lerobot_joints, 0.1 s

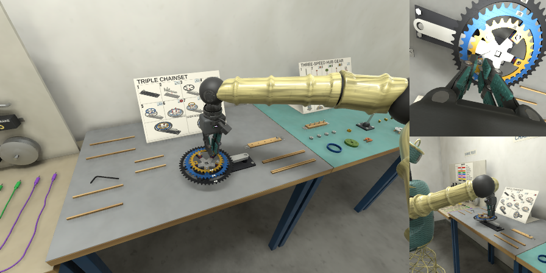R joints 110 29 77 107 -74 -83 51, 672 8 937, 1 -1 -100, -41 91 -1, 14. Torso joints 519. Base. Camera 138 5 1383, 81 5 -59, 6 -100 0
{"j1.pos": 110.2, "j2.pos": 29.0, "j3.pos": 77.3, "j4.pos": 107.4, "j5.pos": -74.4, "j6.pos": -82.8, "j7.pos": 51.0, "grip.pos": 13, "t1.pos": 519.4, "forward.pos": 0.0, "left.pos": 0.0, "turn_left.pos": 0.0}

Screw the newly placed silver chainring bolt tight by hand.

{"j1.pos": 108.4, "j2.pos": 29.0, "j3.pos": 79.4, "j4.pos": 107.4, "j5.pos": -75.2, "j6.pos": -84.3, "j7.pos": 25.7, "grip.pos": 13, "t1.pos": 519.1, "forward.pos": 0.0, "left.pos": 0.0, "turn_left.pos": 0.0}
